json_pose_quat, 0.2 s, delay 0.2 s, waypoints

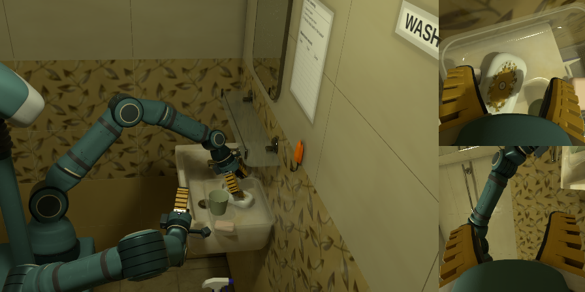R 474 128 178, 25 94 21, 6 20 -98, 74. L 698 314 88, 50 -28 -82, -45 -89 3, 75. Camera 352 -1000 1092, 17 83 -53, 99 -16 5
{"right": {"position": [0.474, 0.128, 0.178], "rotation": [0.770, -0.624, 0.082, -0.102], "gripper": 0.074}, "left": {"position": [0.698, 0.314, 0.088], "rotation": [0.084, 0.929, -0.218, 0.288], "gripper": 0.075}}

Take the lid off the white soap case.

{"right": {"rotation": [0.767, -0.629, 0.083, -0.100], "gripper": 0.073}, "left": {"position": [0.710, 0.327, 0.073], "rotation": [0.107, 0.895, -0.306, 0.308], "gripper": 0.074}}
